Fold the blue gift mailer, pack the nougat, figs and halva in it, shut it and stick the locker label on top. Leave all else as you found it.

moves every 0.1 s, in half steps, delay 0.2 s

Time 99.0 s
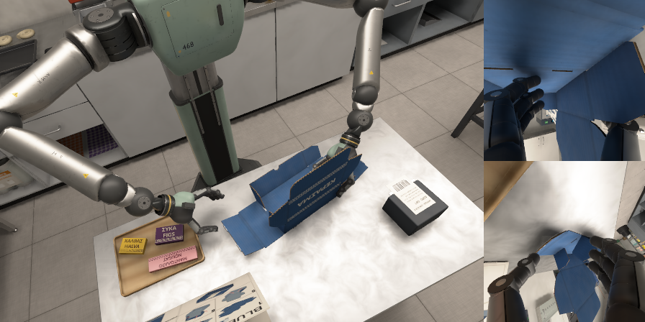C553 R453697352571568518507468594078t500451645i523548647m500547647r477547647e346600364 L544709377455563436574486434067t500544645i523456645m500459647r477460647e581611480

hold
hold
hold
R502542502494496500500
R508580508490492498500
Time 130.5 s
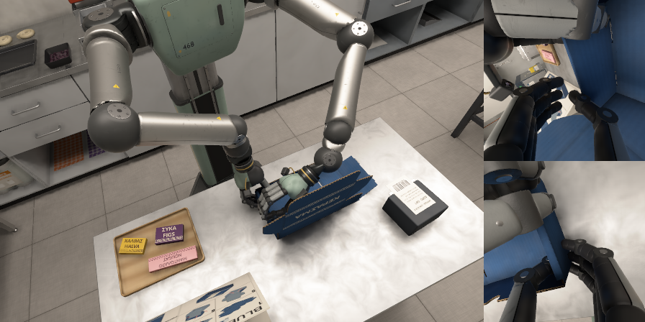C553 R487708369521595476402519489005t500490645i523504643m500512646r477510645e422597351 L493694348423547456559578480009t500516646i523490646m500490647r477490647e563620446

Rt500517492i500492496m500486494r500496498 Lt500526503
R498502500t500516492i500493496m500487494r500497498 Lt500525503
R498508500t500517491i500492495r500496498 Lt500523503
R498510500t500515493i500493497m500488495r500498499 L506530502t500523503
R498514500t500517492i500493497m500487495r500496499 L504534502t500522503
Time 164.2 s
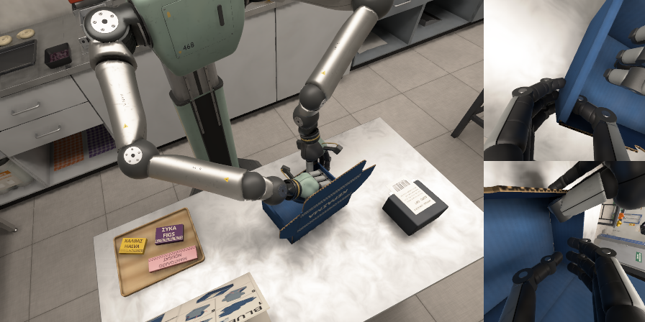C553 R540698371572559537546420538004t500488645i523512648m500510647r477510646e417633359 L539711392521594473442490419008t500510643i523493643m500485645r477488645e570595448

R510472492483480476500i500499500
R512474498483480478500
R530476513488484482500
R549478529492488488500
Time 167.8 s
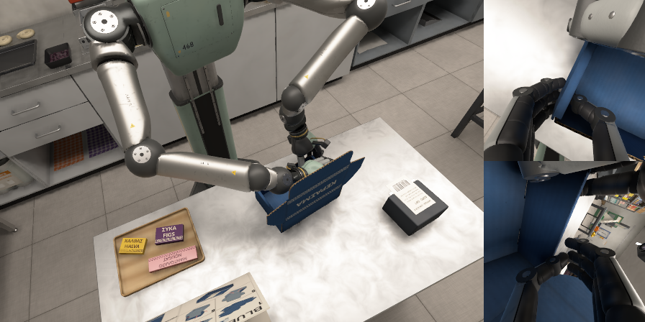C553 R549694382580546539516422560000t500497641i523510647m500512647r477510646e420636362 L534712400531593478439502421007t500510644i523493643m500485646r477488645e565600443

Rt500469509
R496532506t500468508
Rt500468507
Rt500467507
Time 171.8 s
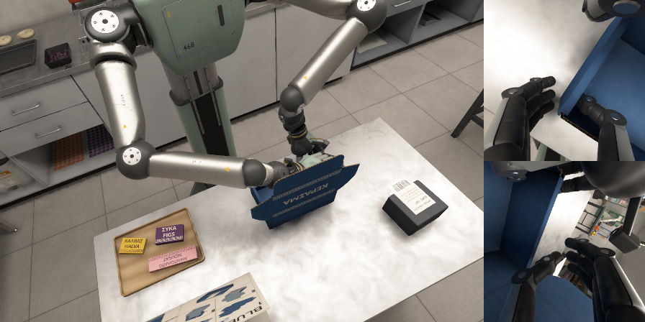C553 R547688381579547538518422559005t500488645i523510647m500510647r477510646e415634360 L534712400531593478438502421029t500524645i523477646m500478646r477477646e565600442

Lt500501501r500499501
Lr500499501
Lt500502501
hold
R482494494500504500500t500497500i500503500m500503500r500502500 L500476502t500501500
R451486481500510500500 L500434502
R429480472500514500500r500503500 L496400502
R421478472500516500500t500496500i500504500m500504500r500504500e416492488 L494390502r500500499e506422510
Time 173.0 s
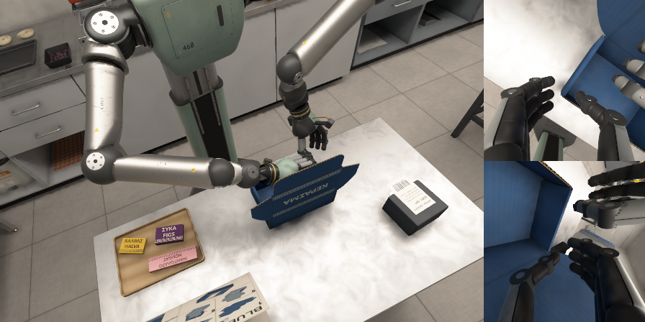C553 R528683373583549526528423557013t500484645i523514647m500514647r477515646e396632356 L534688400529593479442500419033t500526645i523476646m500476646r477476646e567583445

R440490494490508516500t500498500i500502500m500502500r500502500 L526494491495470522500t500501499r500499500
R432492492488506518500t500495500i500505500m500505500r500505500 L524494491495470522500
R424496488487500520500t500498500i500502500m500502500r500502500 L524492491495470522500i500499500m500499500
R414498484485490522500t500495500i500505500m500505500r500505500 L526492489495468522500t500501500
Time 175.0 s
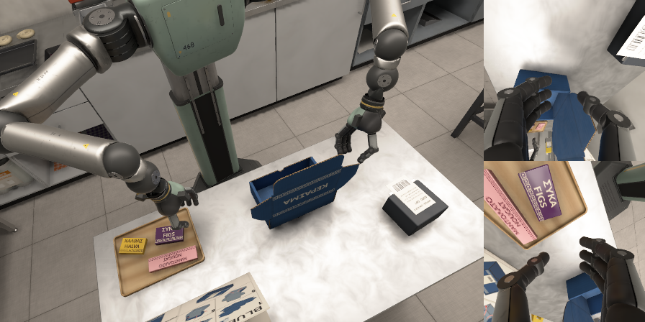C553 R432687348515599508505491599047t500467645i523532647m500532647r477532647e353601359 L562682388478590464561484422041t500530645i523472647m500472647r477472646e584593486

R425504482488480518500t500493500i500507500m500507500r500507500e488478506 L524494491497470522500t500501500i500499500m500499500r500499500
R464502493494490510500t500490500i500510500m500510500r500510500 L526494493495468522500i500499500m500499500r500499500
R492500500t500491500i500509500m500509500r500509500 L524494493495470522500t500501500i500499500m500499500r500498500
L526494493495470522500t500501500i500499500m500499500r500499500
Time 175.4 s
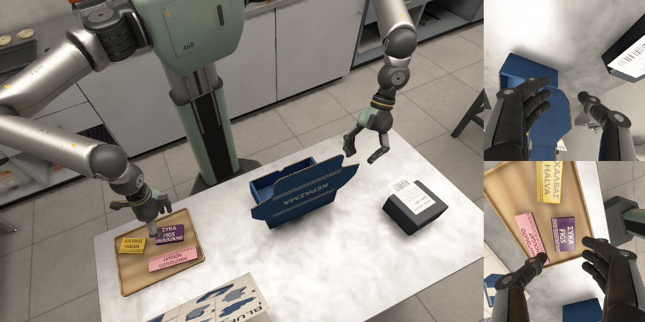C553 R414689343500600500489500599058t500462645i523537647m500537647r477537647e348596363 L568681386473585455579493439042t500531645i523471647m500471647r477471646e584596490

L520496495496476516500
Rr500501500
L500498500498498502500
hold
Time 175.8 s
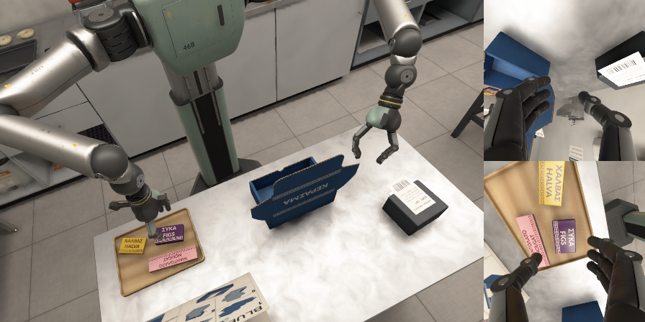C553 R414689343499600500488500599072t500455646i523544647m500544647r477544647e348596362 L572680384471580447590503456044t500531645i523470647m500470647r477470646e584599495

hold
R500542502
R500582502500502498500
R500586500
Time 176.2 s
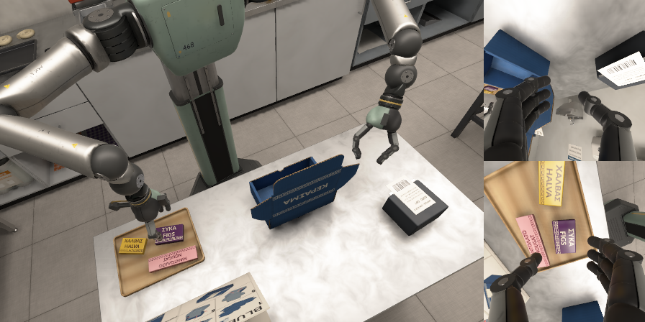C553 R414690343500600500488500599072t500454645i523544647m500544647r477544647e348596362 L572680384471579446590503456044t500532645i523470647m500470647r477470646e584599495

R498572500500502500500
R498558502
R498546504
R498524504
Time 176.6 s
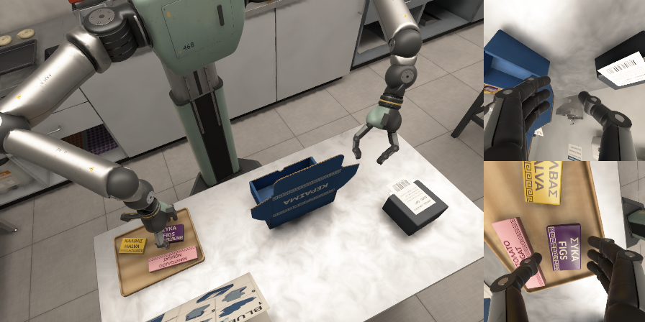C553 R415708343500600501490499599072t500454645i523544647m500544647r477544647e351602361 L572680384471579446590503456044t500532645i523470647m500470647r477470646e584599495

hold
Rt500499499
R498506502498500500500
hold
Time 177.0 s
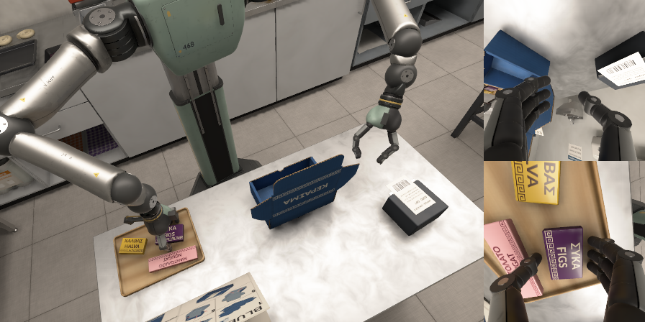C553 R415712343500600501490499599072t500454645i523544647m500544647r477544646e352604360 L572680384471579446590503456044t500532645i523470647m500470647r477470646e584599495

hold
R498502502t500502500i500499500m500498500r500498500
R498500502t500506500i500495500m500495500r500494500
R500498502t500509500i500492500m500491500r500491500
Rt500511500i500489500m500488500r500488500
Rt500511500i500489500m500488500r500489500
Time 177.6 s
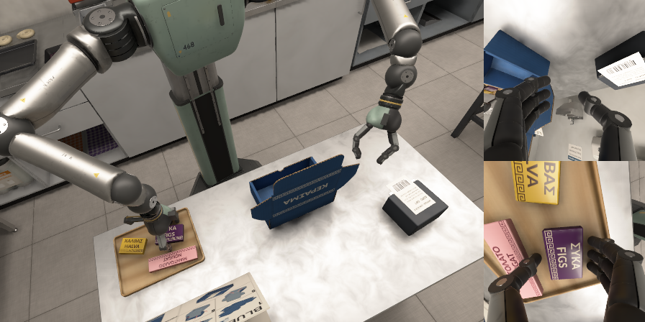C553 R415712343500600501490499599071t500455645i523544647m500544647r477544646e352604360 L572680384471579446590503456044t500532645i523470647m500470647r477470646e584599495

Rt500506500i500497500m500497500r500497500
R498500500t500514498i500494499m500494499r500493499
Rt500523494i500490498m500490498r500489498
Rt500523494i500488498m500488498r500488498
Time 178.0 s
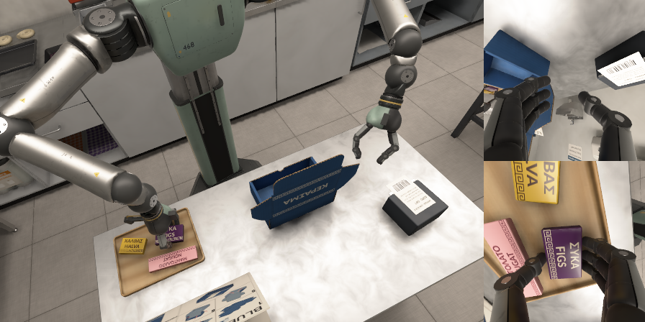C553 R415712343500600500490500599053t500464645i523535647m500535647r477535646e352604360 L572680384471579446590503456044t500532645i523470647m500470647r477470646e584599495

Rt500523494i500486498m500487498r500486498
Rt500521495
R498498502t500520495i500487498m500488498r500487498
R498486500t500519495i500488498r500488498
R498468500i500489498m500489498
R500436502t500518496m500490498r500489498e490472502
R500418504e488466504 Le500496496
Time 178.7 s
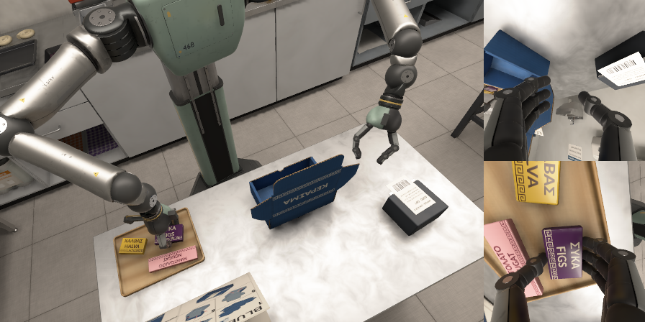C553 R414711343500600500490500599050t500466645i523534647m500534647r477534646e352604361 L572680384471579446590503456044t500532645i523470647m500470647r477470646e584599495

R500440502i500490498
R500476502
hold
Rr500490498
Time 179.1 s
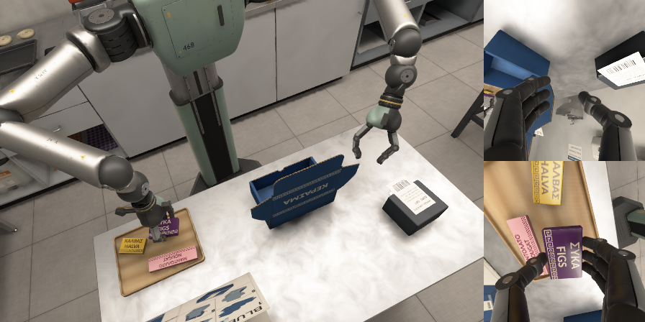C553 R414697343500600499490501599051t500465645i523534647m500534646r477534646e349598362 L572680384471579446590503456044t500532645i523470647m500470647r477470646e584598495

Rt500518496
hold
R504476504500502500500
R512440506500506500500
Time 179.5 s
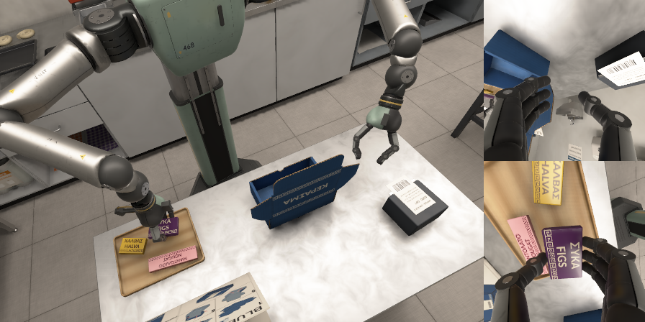C553 R415697343500600500490500599051t500465645i523534647m500534646r477534646e349598362 L572680384471579446590503456044t500532645i523470647m500470647r477470646e584598495

R536430513500514500500e522464483
R569456522500524500500e557458462
R591480526500532500500e589458454
R601492527500536500500e603458453
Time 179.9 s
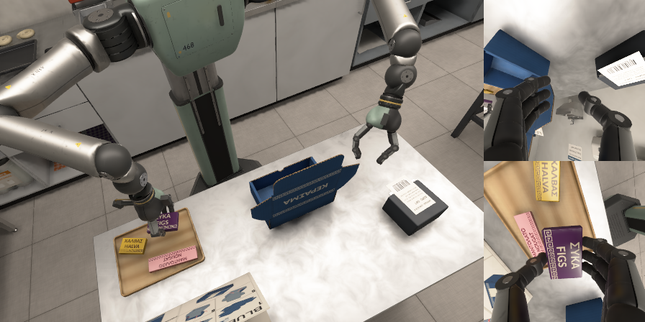C553 R418688344500600500495500600051t500465645i523534647m500534646r477534646e351594360 L572680384471579446590503456044t500532645i523470647m500470647r477470646e584598495

R597496527500536500500e603470461
R597496529500536500500e603488467
R595498530500536498500e599500475
R597500529500536498500e602502481
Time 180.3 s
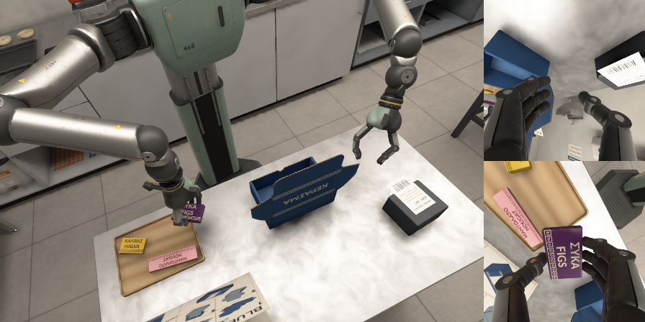C553 R439685350500600500520500598051t500465645i523534647m500534646r477534646e371586351 L573680384471579446590503456044t500532645i523470647m500470647r477470646e584598495

R597498529500536498500e606486489 L498498502
R597498529498536500500e608488495
R597496527498536500500e604500501
R595498530500534498500e602498509
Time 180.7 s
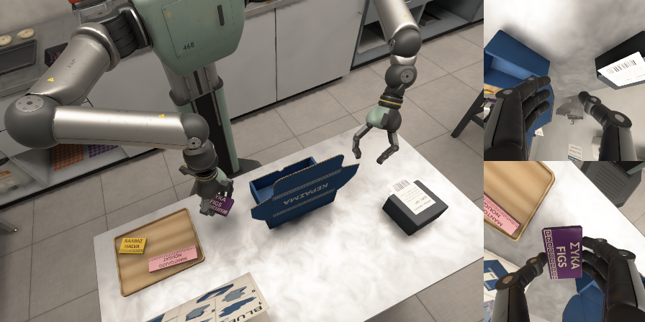C553 R460686356500600500546500589051t500465645i523534647m500534646r477534646e393585348 L572680384471579446590503456044t500532645i523470647m500470647r477470646e584598495

R597498527500534498500e604488517
R595498528500536498500e599498521
R595498528500536498500e593510526
R595498528500536498500e593512532
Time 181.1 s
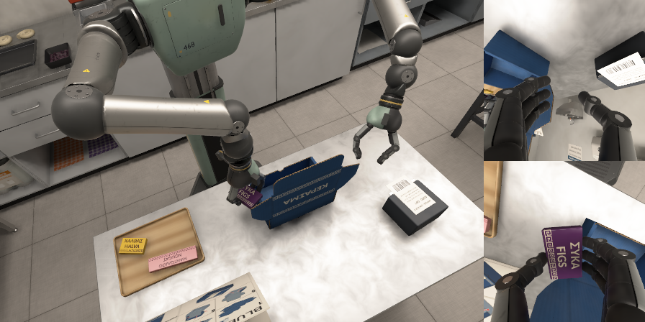C553 R481685363499600500567500574051t500465645i523534647m500534646r477534646e416583350 L573680384471579446590503456044t500532645i523470647m500470647r477470646e584598495

R595500528498534498500e597498541
R593502528498534498500e595502548
R581522526500530498500
R550558517500520498500
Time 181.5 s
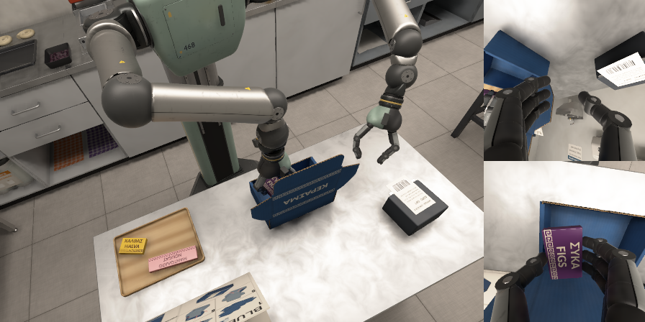C553 R503686369500600500585500553051t500465645i523534647m500534646r477534646e436584357 L573680384471579446590503456044t500532645i523470647m500470647r477470646e584598495

R522586507500510500500
R504596502
R496586500
R496558500
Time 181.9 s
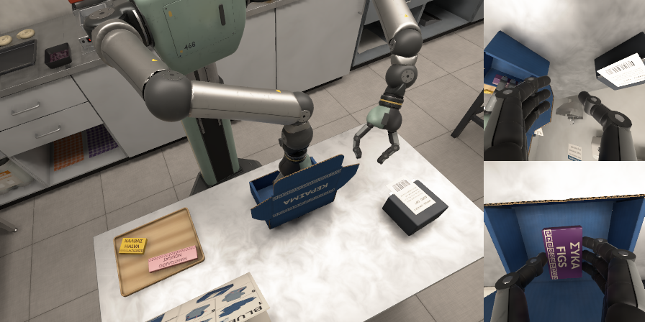C553 R516697373499600501592501539051t500465645i523534647m500534646r477534646e449593364 L573680384471579446590503456044t500532645i523470647m500470647r477470646e584598495

R496532502
hold
R496502500498500498500t500509498i500495499m500495499r500495499
Rt500499500i500499500m500499500r500499500
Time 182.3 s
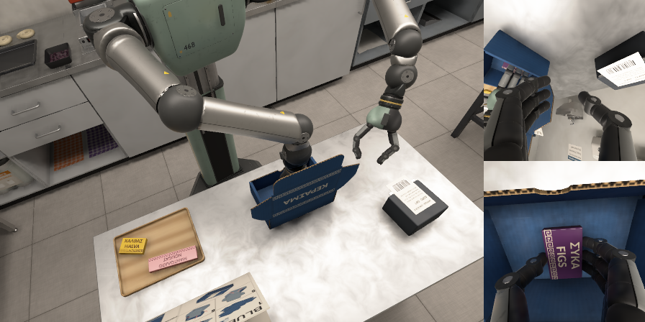C553 R516711373499600501592500539051t500465645i523534647m500534646r477534646e451602367 L573680384471579446590503456044t500532645i523470647m500470647r477470646e584598495

R496498500i500501500m500501500r500501500
hold
Rt500501500i500502500m500502500r500502500
Rt500499500
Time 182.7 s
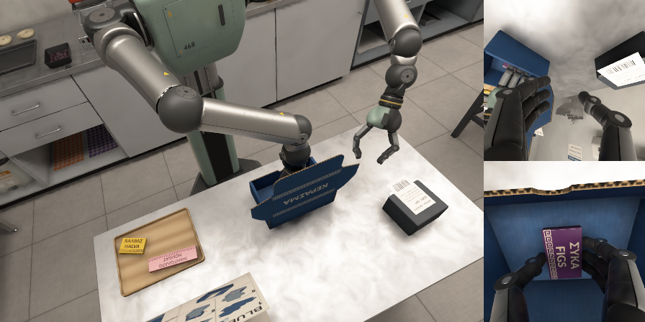C553 R516711373500600500592500539054t500463645i523535647m500535647r477535646e451603367 L573680384471579446590503456044t500532645i523470647m500470647r477470646e584598495

Rt500495500i500505500m500505500r500505500
Ri500504500
Rm500503500r500503500
Rt500498500i500501500
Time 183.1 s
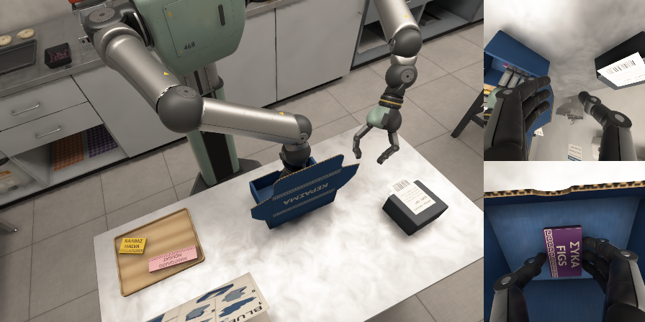C553 R516711373500600500592500539058t500461645i523538647m500537647r477537646e451602367 L573680384471579446590503456044t500532645i523470647m500470647r477470646e584598495

hold
hold
R496456502
R496412500
R492392498500498500500
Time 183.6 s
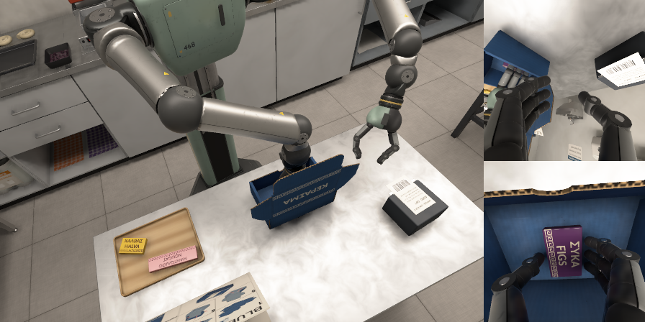C553 R516711373500600500592500539063t500459645i523539647m500539647r477539646e451602367 L573680384471579446590503456044t500532645i523470647m500470647r477470646e584598495

R478404497500496500500
R448438487502488500500
R417472478502480502500
R399492473502476502500e417478458
